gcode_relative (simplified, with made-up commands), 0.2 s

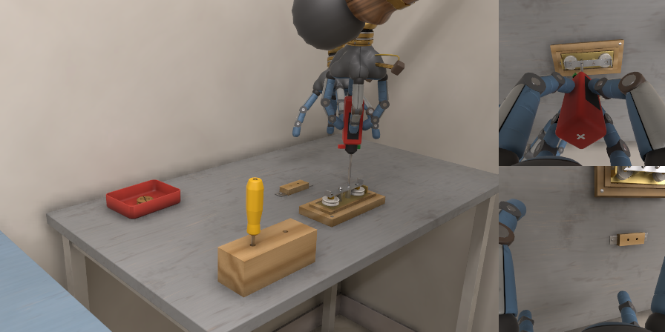R 294 -649 127, 0 34 -94, 100 -2 0, 195, tips 0 -110 179, 146 0 158, 0 109 179, -146 0 158. L 289 -417 212, -1 -2 -100, 8 100 -2, 35, tips 0 26 178, 27 -1 177, -1 -29 178, -28 0 178. Base. Camera 496 803 519, 2 -95 -32, -100 -3 2

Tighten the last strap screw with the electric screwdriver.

T2 G91 G1 X0.1 Y1.0 Z0.8 A-0.2 B0.0 C4.6 S19.8
T2 M100 (thumb) 0.0 -1.1 -0.8
T2 M100 (index) -0.7 -1.4 -0.8
T2 M100 (middle) -2.9 0.1 0.4
T2 M100 (ring) -0.6 1.2 1.0
